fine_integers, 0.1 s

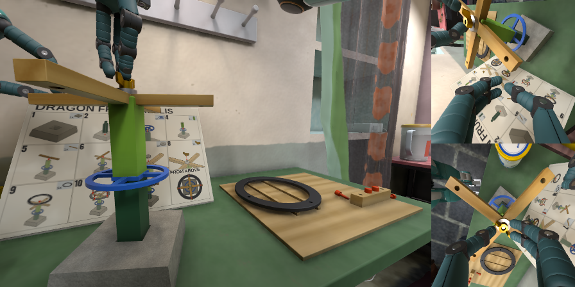R 461 -113 321, 0 0 -100, 100 9 0, 22, tips 0 -20 145, 12 19 146, -12 19 146. L 579 -22 291, -4 -67 -74, 5 74 -68, 3, tips 0 11 145, 12 -10 146, -12 -9 146. Base. Head -40 6. Camera 178 -59 230, 76 -64 -10, -64 -76 0
46120,-11302,32064,-21147,-23231,-74,2226,0,-2028,14548,1152,1909,14650,-1151,1908,14640,57866,-2192,29098,-998,-29058,11297,297,0,1057,14510,1151,-952,14628,-1152,-948,14626,0,0,0,-6999,1051

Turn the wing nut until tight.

46120,-11302,31164,-20841,-23505,-74,2223,0,-1997,14539,1151,1866,14660,-1152,1872,14629,57865,-2178,29076,-994,-29057,11291,341,0,1085,14521,1152,-1032,14622,-1151,-1028,14620,3,-16,0,-6993,1052
